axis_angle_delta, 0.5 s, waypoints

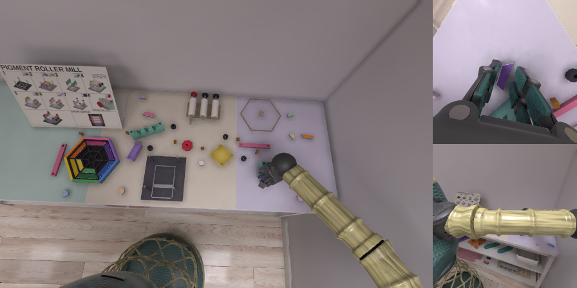R 615 -435 42, 0 1 -100, 79 61 0, 29. Base. Camera 367 -207 1000, 36 2 -93, 19 -98 5

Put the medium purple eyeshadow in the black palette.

position: 0.0 0.0 -1.6
base: 0.0 0.0 0.0
